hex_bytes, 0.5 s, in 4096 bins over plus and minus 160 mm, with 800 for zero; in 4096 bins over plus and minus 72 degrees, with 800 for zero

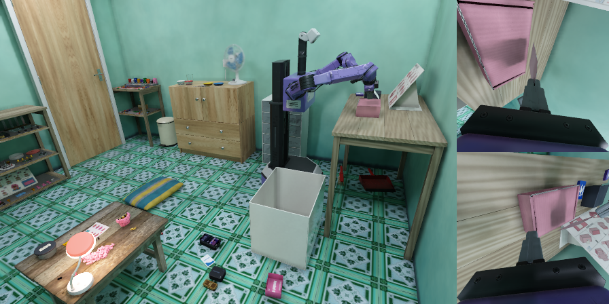R 850 386 1577, 37 83 42, 34 -54 77, 0. L 907 340 1728, 39 62 -68, 59 -74 -33, 0. Base. Camera 950, -3 40 91, 100 7 0

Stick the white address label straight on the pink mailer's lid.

800800800800800800FFF7D07DA837800800800FFF800800800
